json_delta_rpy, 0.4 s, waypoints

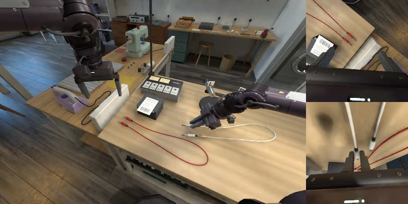R 441 -253 43, 12 61 -79, -98 18 -1, 14. L 494 134 245, 0 0 -100, 0 100 0, 110. Base. Head -7 45. Camera 136 -12 537, 70 -9 -71, -12 -99 0

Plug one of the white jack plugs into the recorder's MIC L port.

{"right": {"position": {"x": 21.6, "y": -7.2, "z": 46.2}, "rotation": {"roll": 4.1, "pitch": -17.2, "yaw": 2.9}, "grip": 0.00}, "left": {"position": {"x": -0.6, "y": 0.6, "z": 0.2}, "rotation": {"roll": -0.1, "pitch": -0.1, "yaw": 0.0}}, "base": {"forward": -0.5, "left": -0.3, "turn_left": 0.0}}
